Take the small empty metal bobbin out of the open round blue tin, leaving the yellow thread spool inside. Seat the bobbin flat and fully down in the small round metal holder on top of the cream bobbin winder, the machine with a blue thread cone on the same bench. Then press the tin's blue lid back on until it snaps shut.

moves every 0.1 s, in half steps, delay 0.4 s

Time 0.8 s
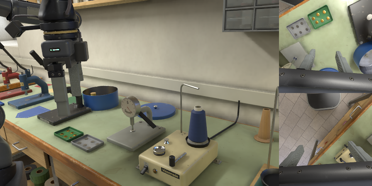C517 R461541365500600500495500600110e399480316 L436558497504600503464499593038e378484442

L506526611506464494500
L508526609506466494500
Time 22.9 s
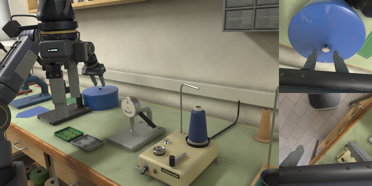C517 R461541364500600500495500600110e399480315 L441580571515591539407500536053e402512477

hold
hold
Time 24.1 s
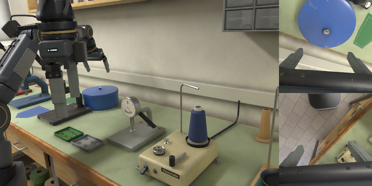C517 R461541364500600500495500600110e399480315 L441565572515591539407500536110e402511476

done
